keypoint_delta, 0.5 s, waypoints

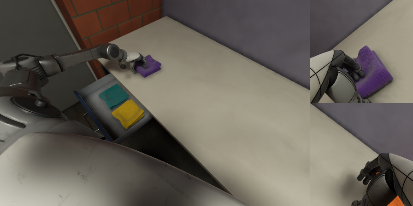R 670 427 -28, 0 100 -1, 76 0 65, 46, tips 14 20 134, 25 82 135, 6 82 135, -11 82 131. L -98 587 624, 14 99 10, -77 17 -61, 51, tips 13 -17 134, 25 -84 135, 6 -85 135, -11 -85 132. Base. Head 25 58. Camera 1430, 0 85 53, 100 0 0

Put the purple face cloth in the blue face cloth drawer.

R500500500503500504496500498t500501500i500500500m500500500r500500500 L501501501510499509489503492t501487498i499506499m500504499r500505500 B500500500 E500500
